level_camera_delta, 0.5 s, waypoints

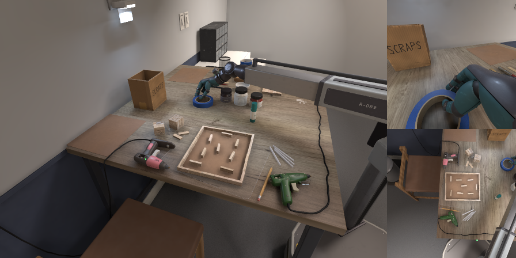R 3 524 1093, -53 78 -34, -54 0 84, 21, tips 15 26 122, 24 62 123, 6 61 123, -9 31 78, -18 32 70. Camera 549, -3 56 83, 100 5 0

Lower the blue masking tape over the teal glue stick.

R500503500500500500479t501518495i499491498m499490496r500499496l502500496
